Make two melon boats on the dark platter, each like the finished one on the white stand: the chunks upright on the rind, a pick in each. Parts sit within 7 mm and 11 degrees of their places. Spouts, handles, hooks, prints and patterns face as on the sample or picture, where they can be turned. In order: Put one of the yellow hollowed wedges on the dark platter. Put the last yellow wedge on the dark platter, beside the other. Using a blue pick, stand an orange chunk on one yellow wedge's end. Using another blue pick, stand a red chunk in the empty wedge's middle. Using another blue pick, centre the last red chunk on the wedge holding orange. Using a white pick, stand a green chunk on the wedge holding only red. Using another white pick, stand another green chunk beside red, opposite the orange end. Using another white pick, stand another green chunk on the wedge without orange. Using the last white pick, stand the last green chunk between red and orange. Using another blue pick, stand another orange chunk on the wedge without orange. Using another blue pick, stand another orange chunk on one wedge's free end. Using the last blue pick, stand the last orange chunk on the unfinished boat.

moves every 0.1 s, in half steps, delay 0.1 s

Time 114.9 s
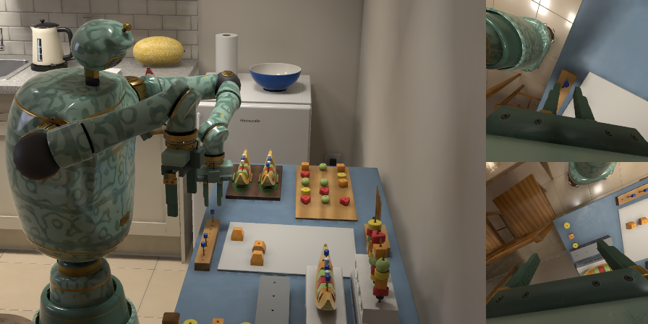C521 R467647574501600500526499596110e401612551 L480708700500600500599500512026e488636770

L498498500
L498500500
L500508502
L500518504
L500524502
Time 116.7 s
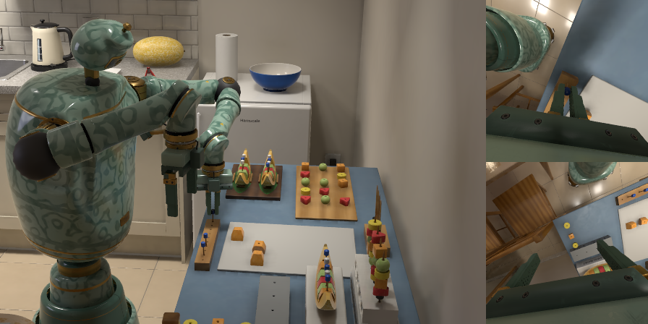C521 R467647574501600500527499596110e401612551 L480715700500600500599500512011e488641770

L500482500
L500462502
L504442500498500500500
L513432495496500500500
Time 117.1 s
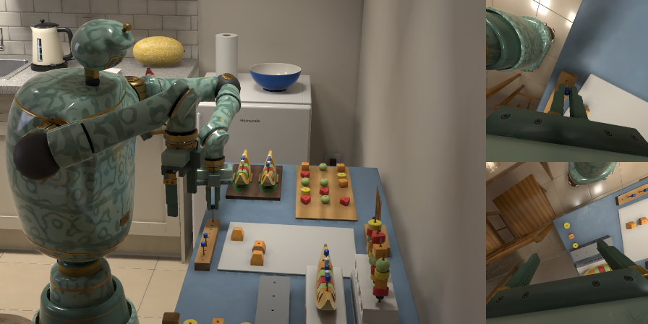C521 R467647574501600500526499596110e401612551 L480707700500600499599500512011e487636771

L535440478490500503500
L559456463483498504500
L572486450479498504500
L571512448477498503500
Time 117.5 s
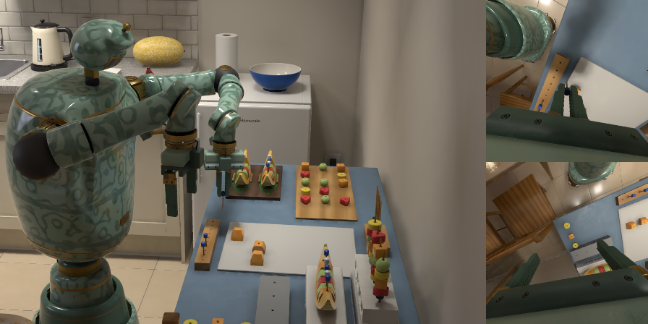C521 R467647574501600500526499596110e401612551 L492698693498599488599504513011e487634771

L549526459482498502500
L521530476488500501500
L505520489
L500508498498500500500
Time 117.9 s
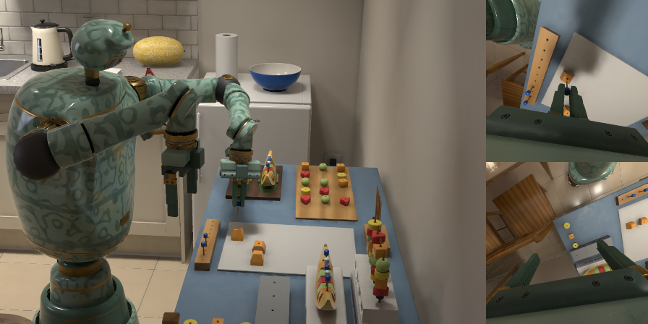C521 R467647574501600500526499596110e401612551 L499704687496598479599507512011e488640769

hold
L498500500
hold
L498506498498500500500
L501514494498498502500
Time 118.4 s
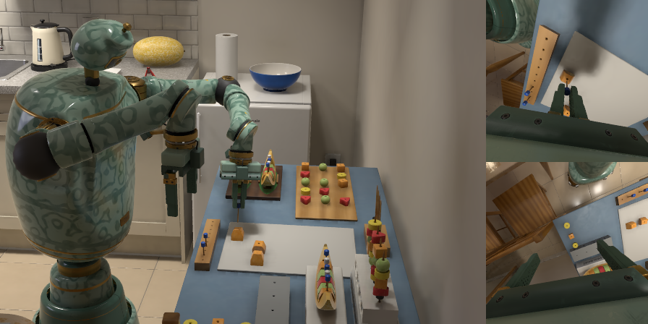C521 R467647574501600500527499596110e401612551 L499704687496598478599507513011e488641770

L501520494
L499524494
L499524494
L499524494
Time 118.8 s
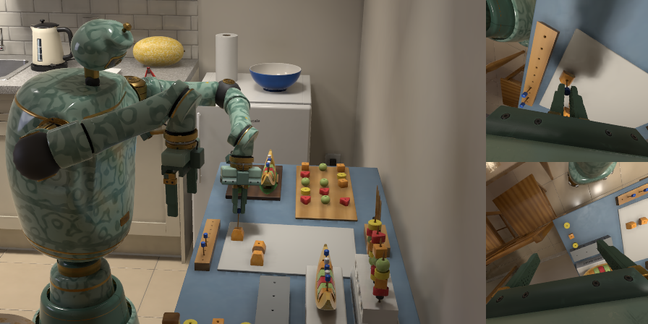C521 R467647574501600500527499596110e401612551 L499709685496597477599508513011e488644768

L497520494
L497518494
L498512498
hold
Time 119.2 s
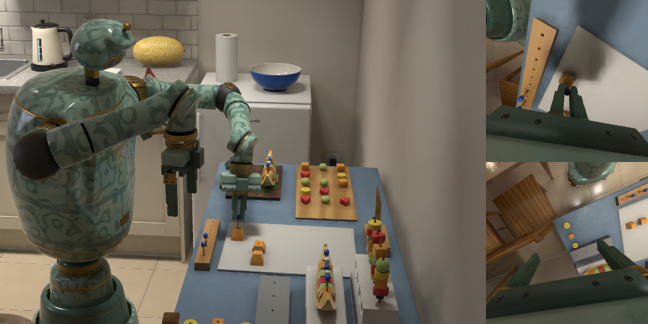C521 R467647574501600500526499596110e401612551 L498713684496597477599507513012e489646767

hold
L500488502
L499470510
L502452534
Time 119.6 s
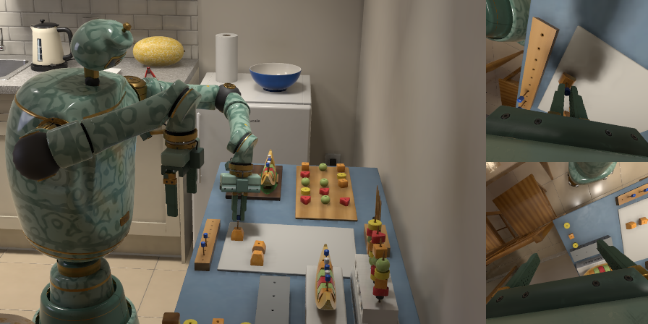C521 R467647574501600500527499596110e401612551 L498712684496597477599508513011e489645767

L501446563502500498500
L502448587504500498500
L504454599504500500500
L506460605506500501500
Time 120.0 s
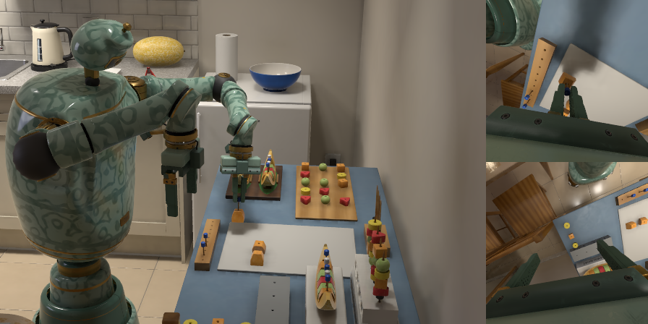C521 R467647574501600500526499596110e401612551 L499701697497598479599506514011e484639778

L506466607508500501500
L505470611508500501500
L505472611508500501500
L505474611510500499500
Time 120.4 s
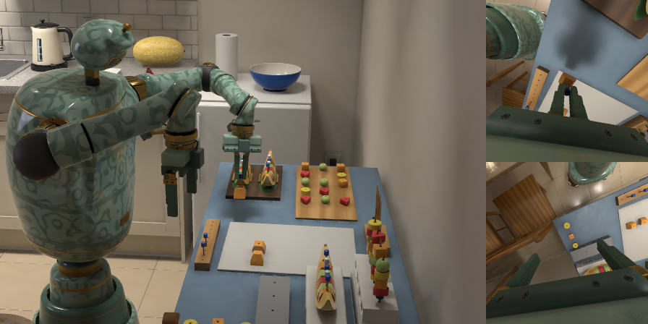C521 R467647574501600500527499596110e401612551 L500693723496599483599506514011e467635799

L505474609510500499500
L505476609510500501500
L505478611510498501500
L505480613510498499500
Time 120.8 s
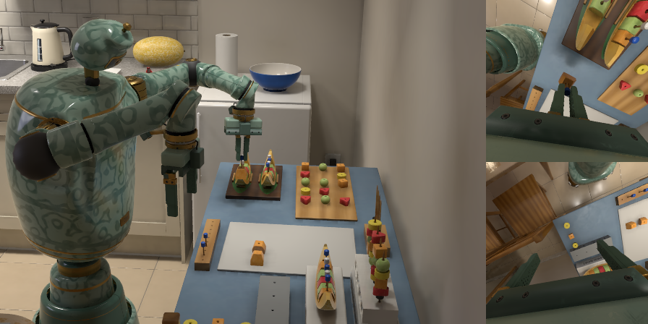C521 R467647574501600500527499596110e401612551 L501688744496599489599505515011e457634806

L507482614510500499500
L507482614510500499500
L507484614508500499500
L507488614508500499500
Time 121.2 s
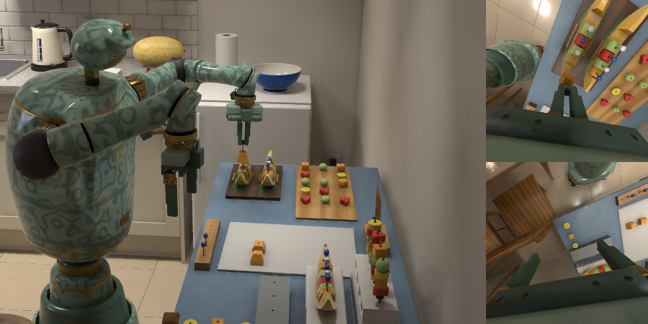C521 R467647574501600500527499596110e401612551 L502683772497600496599504516011e442635813

L505494613508498501500
L506504607506498501500
Re500498500 L505514593506500499500e479510506
L503522563
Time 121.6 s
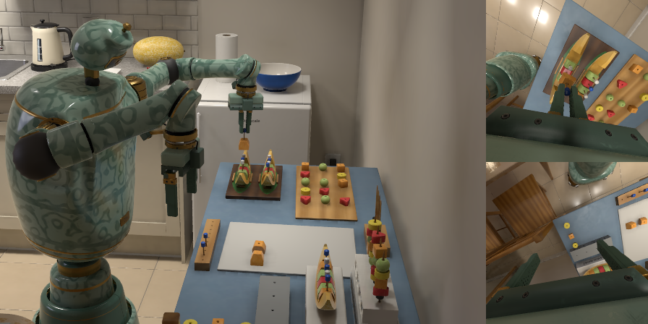C521 R467647574501600500527499596110e401612551 L503683795496600500598504517011e435636816

L502526532
L500518514
hold
hold
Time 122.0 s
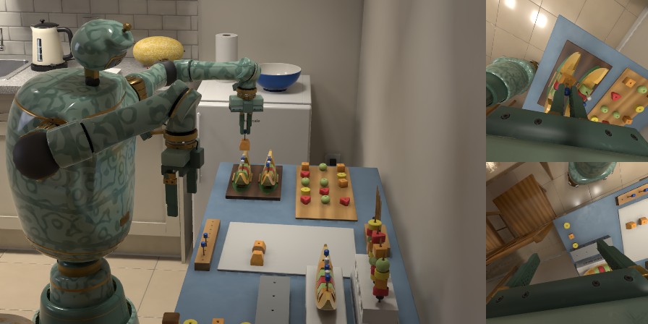C521 R467647574501600500527499596110e401612551 L504687802496600501599503517011e434637816

hold
L500512500502500502500
L498526498502500504500
L498534498
